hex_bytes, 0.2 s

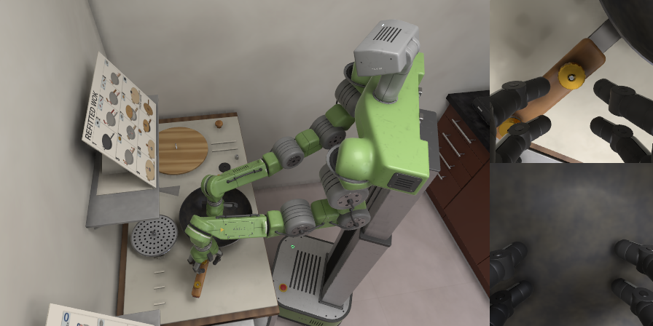R -92 1297 731, -1 100 -1, -4 -1 -100, 70, tips 19 -43 146, 18 43 146, -18 43 146, -18 -43 146. L -112 1204 504, 1 100 0, 81 0 58, 35, tips 18 25 147, 18 -25 147, -18 -25 147, -18 25 146. Base. Camera 1327, 2 78 63, 100 -2 0

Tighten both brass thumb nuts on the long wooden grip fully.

8008008008008008006DC8008008008008008008008008008008008008057FE878800800800B94800800800800800800800800800800800800800800800
